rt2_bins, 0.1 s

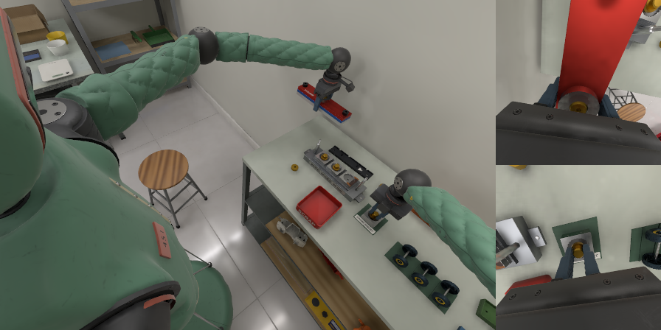R 806 -248 44, 0 0 -100, 0 -100 0, 19. L 959 215 157, 0 0 -100, -100 0 0, 58. Base. Camera 205 -231 788, 37 46 -81, 81 -58 3

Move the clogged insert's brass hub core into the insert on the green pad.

0 128 128 127 128 128 128 235 128 128 128 128 128 128 153 128 128 128
